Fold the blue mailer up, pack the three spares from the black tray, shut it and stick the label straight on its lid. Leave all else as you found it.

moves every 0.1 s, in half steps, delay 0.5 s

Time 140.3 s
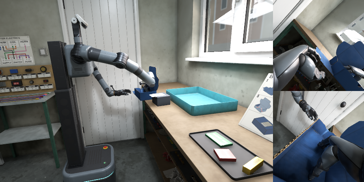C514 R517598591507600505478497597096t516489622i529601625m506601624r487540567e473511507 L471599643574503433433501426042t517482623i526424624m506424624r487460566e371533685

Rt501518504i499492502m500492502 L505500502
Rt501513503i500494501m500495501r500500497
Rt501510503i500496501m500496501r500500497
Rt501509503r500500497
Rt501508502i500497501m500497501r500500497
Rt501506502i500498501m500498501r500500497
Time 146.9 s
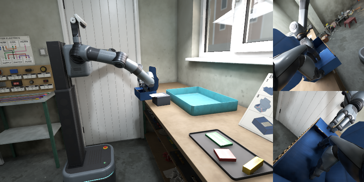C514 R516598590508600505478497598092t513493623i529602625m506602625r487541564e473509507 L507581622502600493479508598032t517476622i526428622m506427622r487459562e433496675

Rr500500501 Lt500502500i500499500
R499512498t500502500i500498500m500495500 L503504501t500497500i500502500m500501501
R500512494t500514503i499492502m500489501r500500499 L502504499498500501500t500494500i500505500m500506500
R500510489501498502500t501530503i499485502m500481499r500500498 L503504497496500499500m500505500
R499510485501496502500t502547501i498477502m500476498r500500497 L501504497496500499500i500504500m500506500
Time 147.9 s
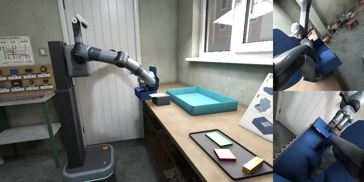C514 R519597589508600504478498598066t516504626i527589627m506583624r487540563e473508507 L508580623504598482478519596036t517479624i526427625m506425625r487460567e431497677

R494540502t503467496i502525498m500514501 Lt500506500i500495500m500494500
Rt504469496i502516498 L506506498498500501500
R501538480t505473495i500502499r500500501 L506506494m500495500
R504536475t505478495i500496501 L507504491
Ri499493501 L508502493501502502500
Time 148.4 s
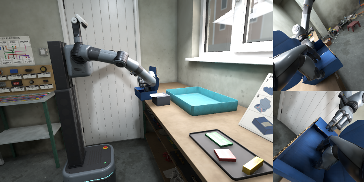C514 R518597590507600504477498597058t515513624i527587625m506588625r487540564e473509507 L508580622506597476478525594042t517482624i526424625m506424625r487460567e429499678

Rt502500500i499493502
Rt501503501i499492501m500492501 L503504503
R504504501500500500500t501506502i499491502m500491502 L504502501m500501500
Rt501511503i499490502m500490502
Rt500513503m500493501 Lm500502500
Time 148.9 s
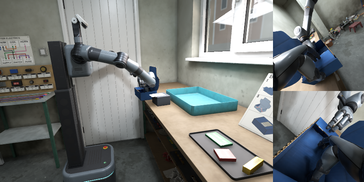C514 R518598589507600506477495597096t518481619i529601624m506602623r487540567e473511507 L508580621506597475478526594051t517486624i527420625m506418625r487460567e430500677

R498508501m500501500 L501502502
R497508503t498510502i500498500 Lm500502500
Rt498509501m500503499
R497510503t498507501i500501500m500502499 L501504502m500502500
R498512501t498508501
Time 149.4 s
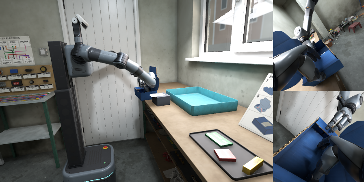C514 R519598589506600507477495597093t520484620i528594625m506594625r487540567e473510506 L509580621505597475479526594051t517487624i527420625m506418625r487460567e430500677

R497522497501498502500i500502500m500501500 L501506502497498499500m500503500
R496532495499498503500t499508501 L502510499495498498500t499501500i500497500m500500499
R494534496i500501499 L504516492491500499500t500502500m500499500
R494534496501498502500t499507501i500501500 L507522485489500500500t500499500i500501500m500501500
Rt499508501i500501500 L508524482i500501500
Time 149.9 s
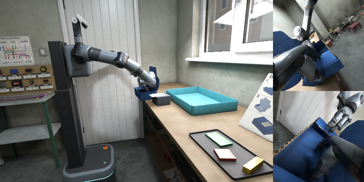C514 R519597589507600505478496597085t517492622i528593625m506595624r487540567e473510507 L508580621506597475479526594051t517487624i527420625m506419625r487460567e430500677

R495534498t499508501 L509522484t501488499i500506500m500504500r500500499
Rt500509501 L508518487510502505500t501482498i499507499m500507499r500500497
R495534498 L507514491522502507500t501489499i500504500m500505499
Rt500510502i500501500 L506516494531500508500t500494500i500503500m500504500
L507514495532500508500t500496500i500501500
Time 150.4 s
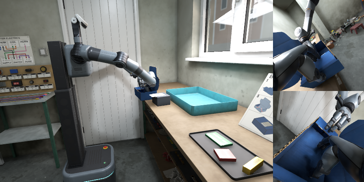C514 R519597589507600504478498598084t516495623i528595625m506596624r487540567e473509507 L508582619508595469478532592054t517490624i527420625m506419624r487460567e429504677

R495534498t500511502 L505512496521500505500t500493500i500504500m500503501r500499499
L506508498508500504500t501492499i500505500m500504500
Ri500501500 Lt501490498m500505499r500499498
Rt501511502i500501500 Lt501488498i500505499m500505499r500500498
L506504498t501487498i500505499m500505499r500500497
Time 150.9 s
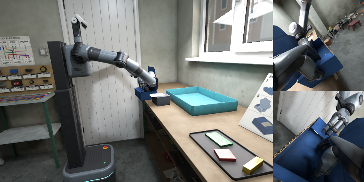C514 R519597589507600504478498598084t516495623i528595625m506596624r487540567e473509507 L508585618503599488477513597041t517482623i526424624m506424624r487460564e434498673

Lt501490499i500503500m500503500
Rt501512501 Lt501493499i500501500m500501500r500500497
L505504496504502501500t501490499i500502500m500501500r500499498
L506508498514502503500t501489498i500503499m500502499r500499498
Rt501512501 L506510498522500507500t501483497i500506499m500505499
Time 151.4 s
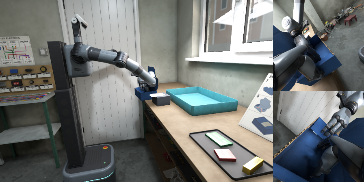C514 R519597589507600503478498598084t516496623i528596625m506596624r487540567e473509507 L508586618502600491477509597035t517480623i526428624m506428624r487459562e435497672

L506510498526500508500t501483496m500505498
Rt501513501 L505512502526500508500t502481495i500508498m500507498r500500501
L505510502526500508500t502481495i500508498m500508498
Rt501513502 L505508502521500505500i499509498
L506506500511500502500t502484496i500508499m500506499
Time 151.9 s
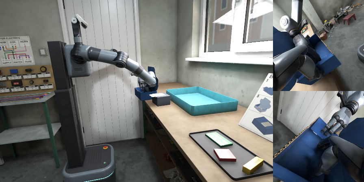C514 R519597588507600503478498598083t516496623i528596625m506596624r487540567e473509507 L508586618500600500477500597030t517477623i526431624m506430623r487458558e438494670

Lt502482495i500508498m500507498
L506506500501500502500i500507498r500500499
Lt501488497i500504499m500505499r500499498
Lt500493499i500502500m500502500
Rt502513501i500499499 L503506497505500502500t500496499i500501500m500501500r500500499
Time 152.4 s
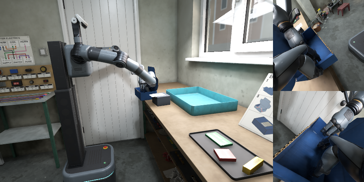C514 R519597588507600503478498598083t516497623i528597625m506596624r487540567e473509507 L508587619496598519477481595019t517470622i525435623m506435622r487458559e443487663

L500506489515500505500t500499500i500501500m500500499r500501501
Ri500499500 L496506482519500506500t500499500i500500499m500499500
L495510480519500506500t501499500i500499500e516486469
R495534498t502514502i500499501 L498518484512500504500t502496499e515504476
Rt502514502 L499528485506500504500t503495499i500499500m500499500e509522488
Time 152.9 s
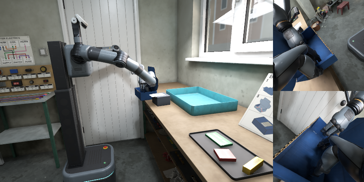C514 R519597588507600503478499598083t516497624i528597625m506596624r487540567e473509507 L508587619496598521477479595020t516471623i525435624m506435623r486457557e443486662

L500534489i500499500m500498500e506528494
L502528493t504489498i500499500e503518497
Rt502515502 L502520495t503485498i500502500m500502500r500502508e500510500
L503516497t503471493i499510498m500510498r500501505
L501516497t504460486i499517495m500517494r500500502
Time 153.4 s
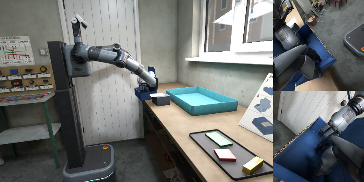C514 R519597588507600503478499597084t517496623i528596624m506596624r487540567e473509507 L507589616492594533478466591031t514481623i525435624m506434623r487458558e447485656

Rt502516501 L502516499t505459485m500517493r500500497
L502516499r500500497
L504514494t506466487m500511495r500500497
L505512490t506466486i499509496m500508497r500499497
Rt503517502i500499501 L505512490t506466486i499510497m500508498
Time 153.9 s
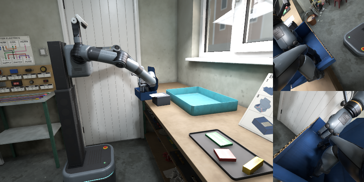C514 R519597589507600503478498598083t516496624i528596625m506596624r487540567e473509507 L506591617492594532477467592028t516478622i525435624m506433623r487460564e446488657

L505512490r500499498
Rt503517502 L506512492t506467485
L504514492r500499499
Ri500499500 Lr500499499
Rt503517501 L504516492
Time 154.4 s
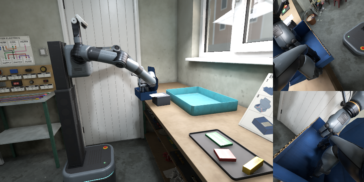C514 R519597588507600503478498598084t516496623i528596625m506596624r487540567e473510507 L506592619492594533477466591005t515468621i524446621m506446619r487459558e446488658

L504518494
L504520494
Ri500498500
hold
Ri500497500
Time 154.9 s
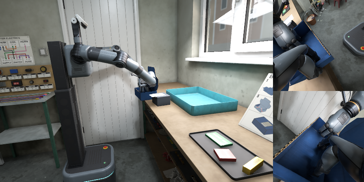C514 R519597588507600503478498598083t516497624i528596625m506596624r487540567e473509507 L506592619492594532477467592005t515468621i524447621m506446620r486457557e446488658

Rt504517502
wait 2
Ri500497501 Lt503479493i500505498m500504499
Ri500496501 Lt501496499i500501500m500501500
Lt500501500i500499500m500499500
Lt500501500i500498500m500498500
hold
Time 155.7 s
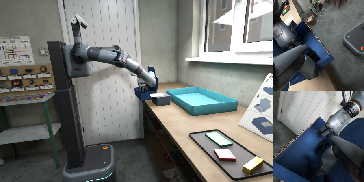C514 R519597588507600503478499598083t516497624i528597624m506596624r487540567e473509507 L506592619493594532477467592005t515468621i524447621m506446620r486457557e446488658

Rt504518501
L504500499500500500500m500499500
L504488501t500497499
Ri500495501 L503478503496498499500t501497499
R494534500 L504474505491498499500t501497499
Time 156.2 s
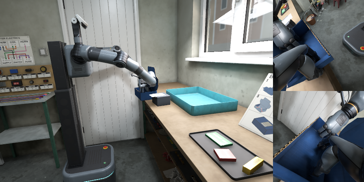C514 R519597588507600503478499597083t517497624i528597625m506596625r487540567e473509507 L506594618492594533478466592011t515473622i524445621m506445620r486457557e446489658

L502478506484498497500t502497501i501493502m500493504r500503510
L502482506477498495500t502493500i500496502m500496504r500502508
Ri499494501 L503488508470500494500t502487498i500500501m500500502r500501504
L505490509468500492500t502486496i500504499m500504499r500500497
L505494507468500492500t500502501i500496501m500497501r500500503
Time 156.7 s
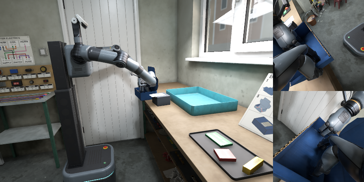C514 R519597588507600503477499597083t517497623i528597625m506596624r487540567e473509507 L505589619493595530477469592010t515471621i524445622m506444620r486457557e444486661

L505498502468500492500t500505502i501494502
Rt503519502 L505502502468500492500t500506502i501493502m500494502
L504508505468498492500i500498501m500498501
L503510508472498493500t500499500i500504500m500504500
Ri499494501 L504510505484500497500t500493499i500503499m500502499
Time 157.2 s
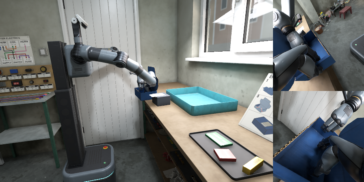C514 R519597588507600503477498597083t517496623i528596625m506596624r487540567e473509507 L505585620500600502476498597011t517467622i525440623m506440623r487460564e435493673

L505510502t501487497i500506498m500504498r500500497
Rt503520502 Lt502481494i499507497m500506497
Lt502481494i499507498m500507498r500500497
Rt503520501 Lr500500497
R495536498 Lm500503499r500500497
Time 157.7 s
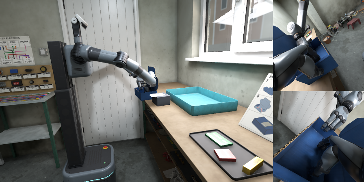C514 R519597588507600503477498597083t517496624i528596625m506596624r487540567e473509507 L505585620506598480476521595014t517470624i525439624m506439624r487459567e428503679

L506504494i500505499
L506506494m500503498r500500497
L507512495
L505518496r500499497
L504522494i500504498m500503499
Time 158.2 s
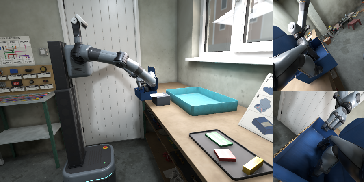C514 R519597589507600503478498597083t517496624i528596625m506596624r487540567e473509507 L505586621506598480476521595006t517465623i524443623m506443623r487459562e428503679

L504526494r500499498
Ri499494500 L504530494r500499498
Rt504520502 L504532494
hold
hold
hold
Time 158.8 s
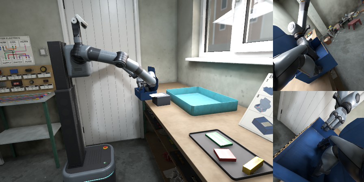C514 R519597588507600503478498597083t516497623i528596625m506596624r487540567e473510507 L505586621506598480476521595005t517464623i524443623m506443622r487458558e428504678

Ri499494501 L504528492
L504532492
hold
Ri499493502 L504532492t501489497i500504499m500503499
Lt500496499i500501500m500501500
Lt500501500i500499500m500499500
hold
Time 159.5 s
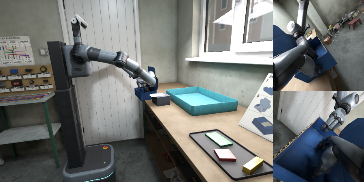C514 R519597588508600503478499598083t516497624i528596624m506596624r487540567e473510507 L505588621507598480476521595005t517464622i524443623m506442623r486457556e428505678

hold
R496536499t505519501
L502528499t500496499
R496528499 Lt500495499r500500502
R496492499 Lt500494499
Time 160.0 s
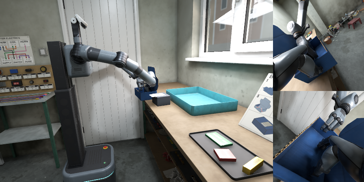C514 R519597588507600503478498598083t516497624i528596625m506596624r487540567e473510507 L505588621507598480476521595008t517467623i524442623m506442623r486457555e428506678

R498448501t503511501i499495500m500497500 Lt500493499r500500503
R506410500t499497499i500503499m500499500 Lt500492498
R505402490503498501500t497504499i500497500m500491500r500500498
R504432463499498504500t497496499i500501499m500498500r500501500 Lt500492498
R508460433496500508500t498503499i499494499m500493500r500500501 L501526497
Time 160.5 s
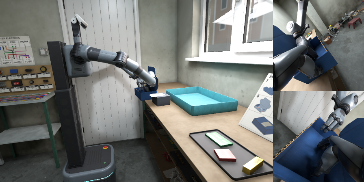C514 R518597588507600503477499597078t517501624i528595625m506596624r487540567e473508506 L505588620508598480476521595011t517469623i525442623m506441623r486457555e428506678

R510484409495500510500t499506499i499491499m500491500r500500501 Lr500501502
R509494406495500510500t500510500i499488500m500488500 Lt500492498
R506500439496500508500i499487500m500488500 Lr500501503
Rt500502500i500495500m500495500 Lt500492497
Rt500502500i500495500m500495500 Lr500501502
